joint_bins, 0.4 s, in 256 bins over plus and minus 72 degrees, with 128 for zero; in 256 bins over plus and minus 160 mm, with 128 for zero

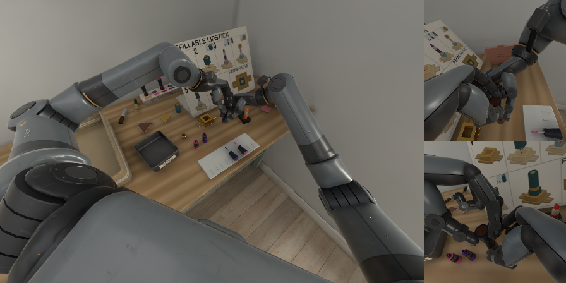R joints 48 15 -32 89 78 -80 33, 521 128 93, -65 42 -63, 67 70 -22, 6, tips 16 31 123, 25 60 124, 6 45 64, -13 42 56. L joints 32 74 -21 116 -100 59 -137, 515 130 146, -4 -43 -90, -99 13 -2, 14, tips 17 -33 123, 25 -63 124, 6 -63 124, -13 -41 58. Torso joints 546. Base. Head 22 54. Camera 118 27 491, 55 22 -81, 37 -93 0

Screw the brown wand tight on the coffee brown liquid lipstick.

142 122 129 103 142 115 102 0 128 128 128 128 128 128 128 128 128 128 128 128 128 120 128 116 147 132 90 42 127 143 133 129 120 130 128 119 131 128 129 129 128 128 128 128 128 128
